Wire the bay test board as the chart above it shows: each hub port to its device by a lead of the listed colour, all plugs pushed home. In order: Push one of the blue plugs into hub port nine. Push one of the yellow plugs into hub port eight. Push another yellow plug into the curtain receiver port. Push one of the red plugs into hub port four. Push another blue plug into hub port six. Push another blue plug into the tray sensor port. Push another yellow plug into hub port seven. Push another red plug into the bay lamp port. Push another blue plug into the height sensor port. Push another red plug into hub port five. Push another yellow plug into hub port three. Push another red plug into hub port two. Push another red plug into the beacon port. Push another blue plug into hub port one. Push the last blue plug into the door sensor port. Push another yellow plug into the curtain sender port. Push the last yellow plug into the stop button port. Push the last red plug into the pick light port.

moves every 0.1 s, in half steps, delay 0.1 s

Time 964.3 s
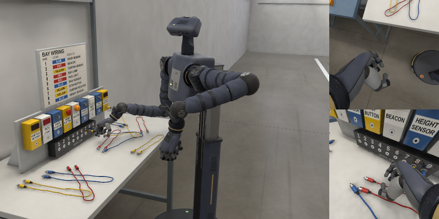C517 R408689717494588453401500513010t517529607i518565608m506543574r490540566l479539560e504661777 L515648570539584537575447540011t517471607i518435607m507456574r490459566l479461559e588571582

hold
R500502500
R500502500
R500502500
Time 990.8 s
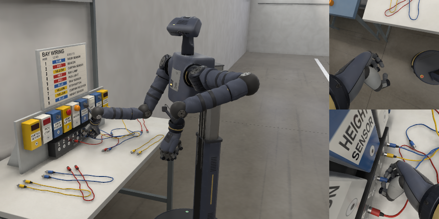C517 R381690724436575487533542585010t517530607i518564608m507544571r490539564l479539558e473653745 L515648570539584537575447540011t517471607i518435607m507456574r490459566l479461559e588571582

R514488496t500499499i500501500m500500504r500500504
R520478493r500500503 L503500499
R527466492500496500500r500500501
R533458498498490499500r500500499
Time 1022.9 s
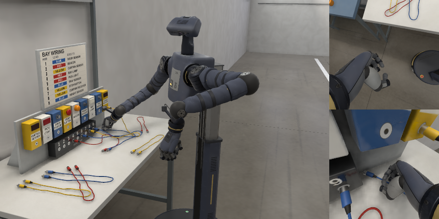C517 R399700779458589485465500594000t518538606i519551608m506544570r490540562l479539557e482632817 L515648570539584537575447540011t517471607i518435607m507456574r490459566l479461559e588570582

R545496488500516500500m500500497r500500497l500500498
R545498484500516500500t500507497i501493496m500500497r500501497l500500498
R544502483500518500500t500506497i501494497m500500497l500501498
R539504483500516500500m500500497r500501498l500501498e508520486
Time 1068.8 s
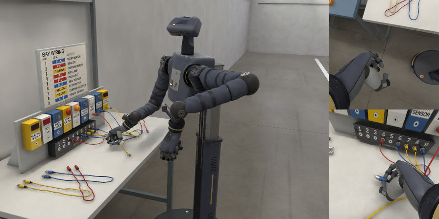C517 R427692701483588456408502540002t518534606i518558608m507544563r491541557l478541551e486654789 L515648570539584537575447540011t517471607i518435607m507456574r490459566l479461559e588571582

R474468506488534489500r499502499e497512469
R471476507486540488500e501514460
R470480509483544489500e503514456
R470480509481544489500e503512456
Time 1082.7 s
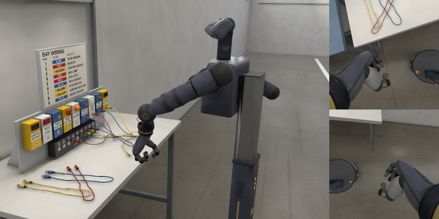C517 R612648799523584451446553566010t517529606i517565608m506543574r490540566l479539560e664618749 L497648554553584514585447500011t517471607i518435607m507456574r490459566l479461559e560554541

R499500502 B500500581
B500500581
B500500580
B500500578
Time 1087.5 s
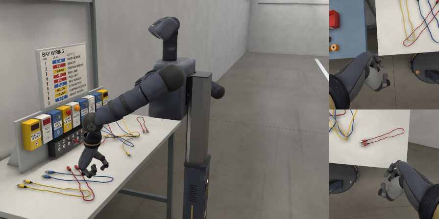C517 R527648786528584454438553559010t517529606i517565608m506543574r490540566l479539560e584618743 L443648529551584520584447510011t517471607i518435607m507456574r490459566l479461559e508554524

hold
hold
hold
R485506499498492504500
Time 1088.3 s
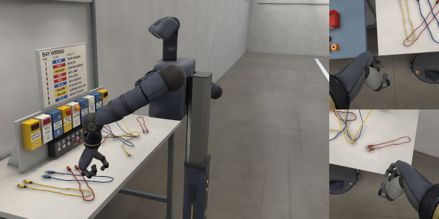C517 R514654786529586457423547543010t517529606i517565608m506543574r490540566l479539560e578620750 L443648529551584520584447510011t517471607i518435607m507456574r490459566l479461559e508554524

R394568511493452535500
R396572512492452539500
R398576512490456540500
R404580514487458541500
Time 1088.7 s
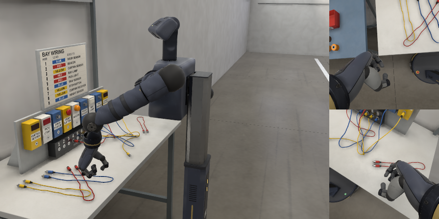C517 R494668789522589460405529513010t517529606i517565608m506543574r490540566l479539560e569624757 L443648529551584520584447510011t517471607i518435607m507456574r490459566l479461559e508554524

R410580515487462541500
R427576513489470533500
R447568510491478525500
R470550504494486515500
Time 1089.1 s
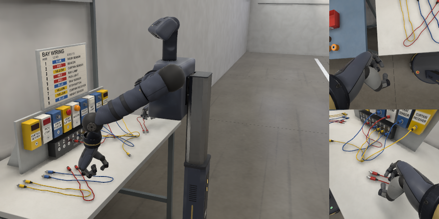C517 R476685791511589455401505485010t517529606i517565608m506543574r490540566l479539560e550632763 L443648529551584520584447510011t517471607i518435607m507456574r490459566l479461559e508554524

R488532500
R498514499
hold
R500500500
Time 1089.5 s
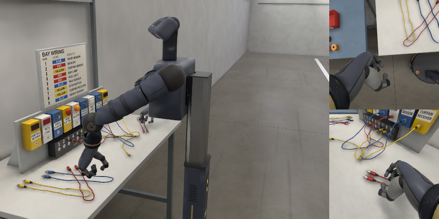C517 R473691791509588454402500481010t517529606i517565608m506543574r490540566l479539560e543635764 L443648529551584520584447510011t517471607i518435607m507456574r490459566l479461559e508554524

hold
R500502500
R502508492
R503516481
R506526469
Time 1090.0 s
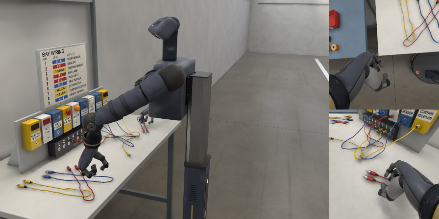C517 R473691791509588454402500481010t517529606i517565608m506543574r490540566l479539560e543636763 L443648529551584520584447510011t517471607i518435607m507456574r490459566l479461559e508554524

R507534463
R505534471
R502532483
R501524494
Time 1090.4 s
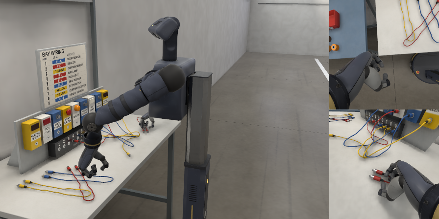C517 R474699784509588454402500481010t517529606i517565608m506543574r490540566l479539560e545639758 L443648529551584520584447510011t517471607i518435607m507456574r490459566l479461559e508554524

R501516498
Ri500501501
R502508496
Rt500505500i500497502
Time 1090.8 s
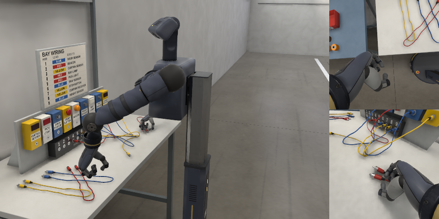C517 R474701784508588454402499481010t517529606i518563606m506543574r490540566l479539560e545640758 L443648529551584520584447510011t517471607i518435607m507456574r490459566l479461559e508554524

hold
Ri500497501
Rt500502500i500496501
Rt500502500i500496501
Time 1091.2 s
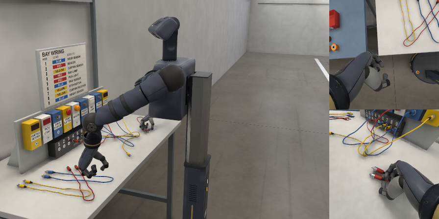C517 R474701784508588454402499482003t517533606i518560607m506543574r490540566l479539560e545640758 L443648529551584520584447510011t517471607i518435607m507456574r490459566l479461559e508554524

Rt500502500
Rt500503500i500495500
Rt500503500i500501500
Rt500499500i500499500
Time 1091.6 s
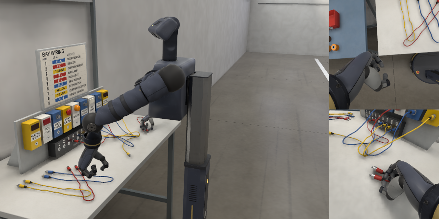C517 R474701783508588454402499481000t517536607i518556608m506543574r490540566l479539560e545640758 L443648529551584520584447510011t517471607i518435607m507456574r490459566l479461559e508554524

Rt501501499i501497499m500500499r500500499l500500499
Rt501503498i501494498m500500497r500500497l501500498
Rt501505497i501494497l501500497
Rt501506497i501494497m500500497r500500497
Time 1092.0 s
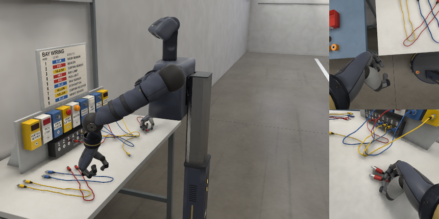C517 R474701783508588454402499481000t518536606i519555607m507543572r490540564l479539558e545640758 L443648529551584520584447510011t517471607i518435607m507456574r490459566l479461559e508554524

Rm500500497r500500497l501500497
Rm500500497r500500497
Rm500500497r500500497l500500498
Rm500500497r500501497l500500498
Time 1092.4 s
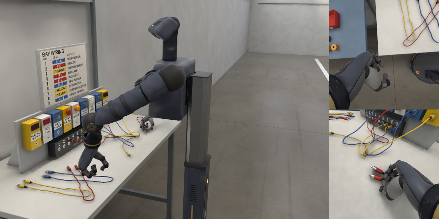C517 R474701783508588454402499481000t518537606i519555607m507543568r490540561l479539555e545640758 L443648529551584520584447510011t517471607i518435607m507456574r490459566l479461559e508554524

Rm500500497l500501498
R503502499
R504498500m500501497r500501498l500501499
R505490498
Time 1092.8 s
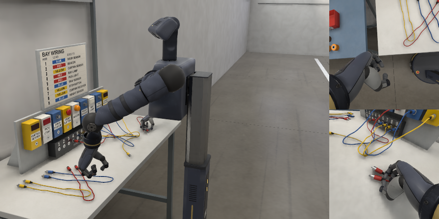C517 R474701783508588454402500481000t518537606i519555607m507544565r490540558l479540553e545640758 L443648529551584520584447510011t517471607i518435607m507456574r490459566l479461559e508554524

R512486502
R524488506t500504498i500496498m500501499r499501499l500501499
R530496507t500502499i500498499m500500501r499502500
R530504507m500500502r500501501l500500501
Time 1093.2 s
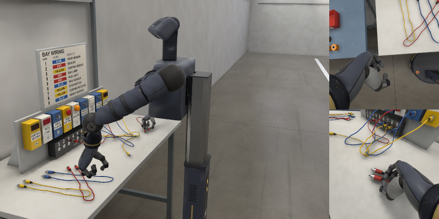C517 R478699784509588454402500481000t518537606i519554607m507545563r490542556l478541552e549638758 L443648529551584520584447510011t517471607i518435607m507456574r490459566l479461559e508554524

R522510505m500499503r500500502
R510512503
R502510501
R500504500
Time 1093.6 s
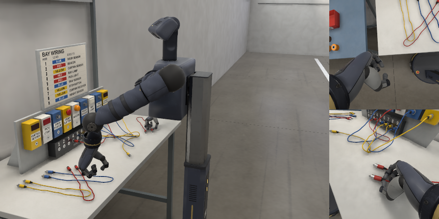C517 R482701785509588454402500481000t518536606i519555607m507544566r490542558l478541553e549639757 L443648529551584520584447510011t517471607i518435607m507456574r490459566l479461559e508554524

hold
hold
Rt500501499i500499499m500500502r500499502l501500502
Rt500498500i500503500m500501503r500500502
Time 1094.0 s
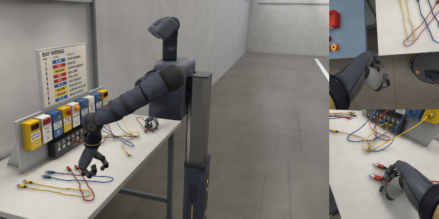C517 R482701785509588454402500481000t518536606i519555607m507544566r490542559l478541553e549639757 L443648529551584520584447510011t517471607i518435607m507456574r490459566l479461559e508554524

Rt500494500i499508500m500500504r500497504l501497503
Rt500493502i499509501r500497504l501498504
Rt500495501m500500502r500498503
Rt500498500m500500504r500500502
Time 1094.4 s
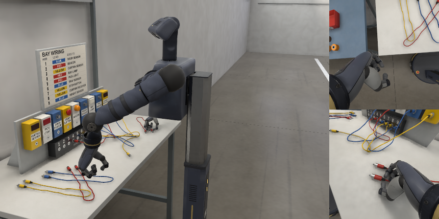C517 R482701785509588454402500481008t518530607i518563608m507544570r490539563l479538557e549639757 L443648529551584520584447510011t517471607i518435607m507456574r490459566l479461559e508554524

Rr500501501l500500501
Rr500501501
Rr500501501l500501501
R500498500r500501501
hold
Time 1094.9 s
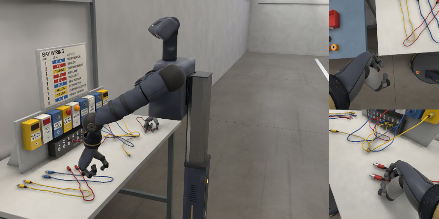C517 R482701785509588454402500481010t518529606i518565608m507544574r490540566l479539559e549638757 L443648529551584520584447510011t517471607i518435607m507456574r490459566l479461559e508554524

R500498500500496500500
R501500498500494500500
R501506498500494500500
R501506498500496500500
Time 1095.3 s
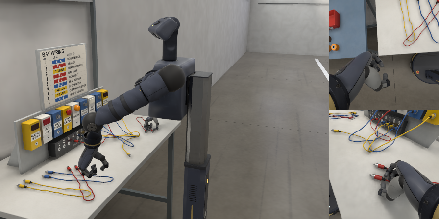C517 R482701785510588454402500478010t518529606i518565608m507544574r490540566l479539559e549638758 L443648529551584520584447510011t517471607i518435607m507456574r490459566l479461559e508554524

R500504500
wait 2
Rt499504500i500496500
Rt499505500i500495500
Ri500495500
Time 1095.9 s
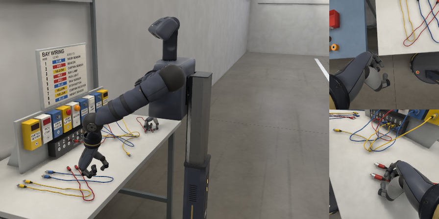C517 R482701785511588454403500477007t518531606i518562608m507544574r490540566l479539559e548638758 L443648529551584520584447510011t517471607i518435607m507456574r490459566l479461559e508554524

Ri501495500
Ri501495500
Rt500502500i501495500
Rt500503500i500495500
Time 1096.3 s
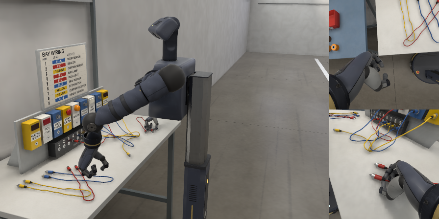C517 R482701785511588454403500477001t518534606i519557608m507544574r490540566l479539559e548638758 L443648529551584520584447510011t517471607i518435607m507456574r490459566l479461559e508554524

Rt500501500i499500500
Ri500499499
R501500498t500504498i501495498m500500498r500500498l500500498
R501490498t500506497i501493497m500500497r500500497
